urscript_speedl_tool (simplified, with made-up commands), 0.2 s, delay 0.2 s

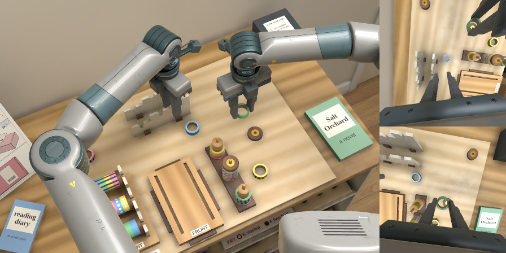R 85 1157 706, 1 100 0, 91 -1 43, 38. L -103 1126 701, 1 100 -1, 67 -1 -75, 28. Base. Camera 1279, -4 87 49, 100 5 0

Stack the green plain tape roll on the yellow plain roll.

right: speedl(in_tool([-0.062, -0.149, -0.022, 0.00, 0.00, 0.00]), a=5)
right: rq_move(183)
left: speedl(in_tool([-0.030, -0.058, 0.047, -0.04, 0.02, 0.49]), a=5)
left: rq_move(200)
set_base([0.000, 0.000, 0.00])
